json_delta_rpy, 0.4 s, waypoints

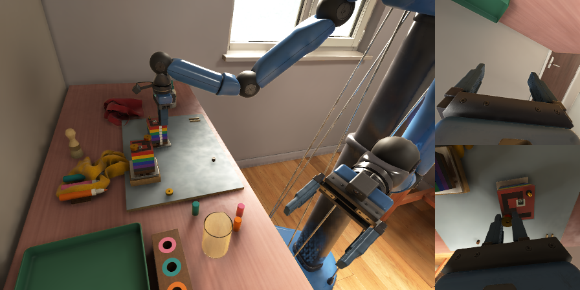R 626 -334 132, 0 0 -100, 11 -99 0, 22. L 487 344 307, 91 28 -31, -33 93 -13, 94. Base. Camera 741 495 626, -32 -74 -59, -94 33 9

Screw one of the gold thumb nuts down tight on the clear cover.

{"right": {"position": {"x": 0.0, "y": 0.0, "z": 6.0}, "rotation": {"roll": 0.3, "pitch": 0.4, "yaw": -6.0}, "grip": 0.35}, "left": {"position": {"x": 1.2, "y": -0.7, "z": 0.0}, "rotation": {"roll": 0.1, "pitch": 0.1, "yaw": 0.0}}, "base": {"forward": 0.1, "left": 0.1, "turn_left": 0.0}}
